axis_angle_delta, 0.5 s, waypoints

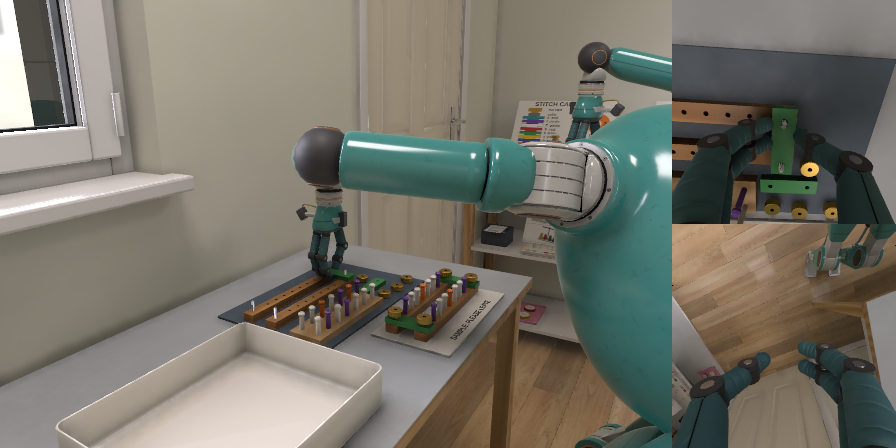R 347 -348 245, 0 0 -100, 0 100 0, 30, tips 0 -24 145, 12 23 147, -12 23 147. L 563 281 40, 0 1 -100, 32 -95 -1, 21, tips 0 19 145, 12 -19 146, -12 -19 147. Base. Camera -333 922 445, 78 -57 -27, -60 -80 -2

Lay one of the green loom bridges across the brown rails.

right thumb: 0.0 0.0 0.0; index: 0.0 0.0 0.0; middle: 0.0 0.0 0.0
left position: 0.0 0.0 0.0; gripper: 2.8; thumb: 0.0 0.5 0.0; index: 0.0 -0.4 0.0; middle: 0.0 -0.4 0.0
